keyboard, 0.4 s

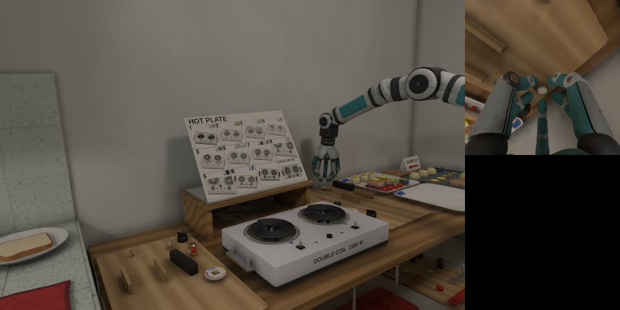R 393 362 1346, -5 99 9, -31 -10 94, 36, tips 0 -26 147, 25 -8 146, 15 21 146, -15 21 147, -25 -8 147. Base. Camera 446, -1 18 98, 100 5 0

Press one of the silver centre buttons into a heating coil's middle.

> d8 f21 w42
